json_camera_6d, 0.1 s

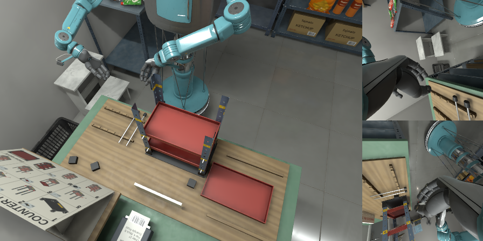R -360 -201 1004, 60 75 -27, 48 -6 88, 16, tips 15 31 124, 24 62 125, 7 62 125. L -169 -189 1038, -47 78 40, 49 61 -62, 23, tips 15 -28 124, 24 -66 125, 6 -66 125. Base. Camera 1785, -1 -51 -86
{"right": {"position": [-0.360, -0.201, 1.004], "rotation": [-0.642, 0.657, 0.395, 0.476, -0.062, 0.877], "gripper": 0.016, "thumb": [0.015, 0.031, 0.124], "index": [0.024, 0.062, 0.125], "middle": [0.007, 0.062, 0.125]}, "left": {"position": [-0.169, -0.189, 1.038], "rotation": [0.734, 0.097, 0.673, 0.488, 0.614, -0.621], "gripper": 0.023, "thumb": [0.015, -0.028, 0.124], "index": [0.024, -0.066, 0.125], "middle": [0.006, -0.066, 0.125]}, "base": [0.000, 0.000, 0.000]}

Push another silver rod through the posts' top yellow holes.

{"right": {"position": [-0.360, -0.201, 1.005], "rotation": [-0.640, 0.658, 0.396, 0.478, -0.062, 0.876], "gripper": 0.017, "thumb": [0.016, 0.031, 0.124], "index": [0.024, 0.061, 0.125], "middle": [0.007, 0.062, 0.125]}, "left": {"position": [-0.180, -0.166, 1.045], "rotation": [0.618, 0.075, 0.783, 0.610, 0.583, -0.537], "gripper": 0.023, "thumb": [0.015, -0.027, 0.124], "index": [0.024, -0.065, 0.125], "middle": [0.006, -0.065, 0.125]}, "base": [0.000, 0.000, 0.000]}
